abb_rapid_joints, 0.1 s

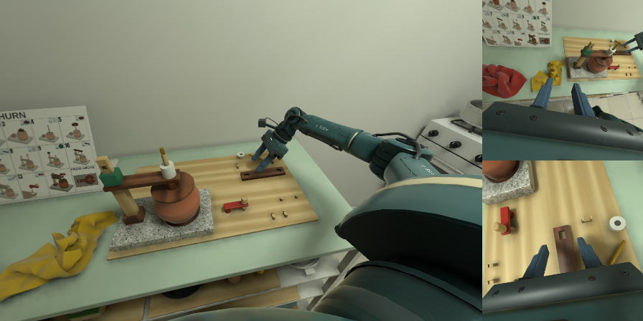R joints 53 62 -55 68 -71 73 -74, 528 -387 73, 21 56 -80, 94 -35 -1, 54. L joints 67 78 -23 124 -77 85 12, 399 279 390, 57 -41 -71, -58 -81 0, 36. Torso joints 441. Base. Head -32 39. Camera 102 -46 520, 66 -42 -63, -54 -84 0
T_ROB_R: MoveAbsJ [53.4,61.6,-55.0,68.0,-70.7,73.5,-74.3], vmax, fine, tool0;
T_ROB_R: g_MoveTo 54.4;
T_ROB_L: MoveAbsJ [66.7,78.4,-22.9,123.8,-77.1,85.0,12.2], vmax, fine, tool0;
T_ROB_L: g_MoveTo 36.0;
Set_torso [440.7];
Set_base [0.0,0.0,0.0];
Set_head [-32.3,38.7];

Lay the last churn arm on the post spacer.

T_ROB_R: MoveAbsJ [51.6,60.4,-55.5,68.8,-71.6,70.1,-73.7], vmax, fine, tool0;
Set_base [0.0,0.2,0.0];
